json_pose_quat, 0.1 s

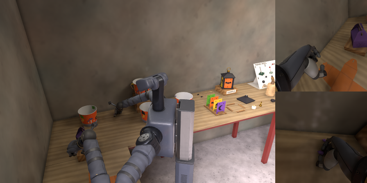R 593 -575 -3, 41 6 -91, 14 -99 0, 12, tips 17 28 106, 18 66 108, 6 43 74, -10 40 66, -21 39 60. L 462 271 290, 10 -19 -98, -99 0 -10, 17, tips 17 -25 106, 17 -70 108, 6 -43 75, -10 -41 66, -22 -39 60. Base. Camera -122 1004 1063, 25 -87 -43, -97 -25 -7
{"right": {"position": [0.593, -0.575, -0.003], "rotation": [0.017, -0.975, -0.066, -0.211], "gripper": 0.012, "thumb": [0.017, 0.028, 0.106], "index": [0.018, 0.066, 0.108], "middle": [0.006, 0.043, 0.074], "ring": [-0.010, 0.040, 0.066], "little": [-0.021, 0.039, 0.060]}, "left": {"position": [0.462, 0.271, 0.290], "rotation": [0.034, 0.698, -0.708, 0.105], "gripper": 0.017, "thumb": [0.017, -0.025, 0.106], "index": [0.017, -0.070, 0.108], "middle": [0.006, -0.043, 0.075], "ring": [-0.010, -0.041, 0.066], "little": [-0.022, -0.039, 0.060]}, "base": [0.000, 0.000, 0.000]}

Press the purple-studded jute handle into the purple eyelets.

{"right": {"position": [0.593, -0.575, -0.005], "rotation": [0.016, -0.975, -0.066, -0.210], "gripper": 0.007, "thumb": [0.018, 0.031, 0.106], "index": [0.018, 0.061, 0.108], "middle": [0.006, 0.044, 0.074], "ring": [-0.010, 0.041, 0.066]}, "left": {"position": [0.463, 0.271, 0.290], "gripper": 0.019, "thumb": [0.016, -0.023, 0.106], "index": [0.016, -0.071, 0.108], "little": [-0.021, -0.039, 0.060]}}
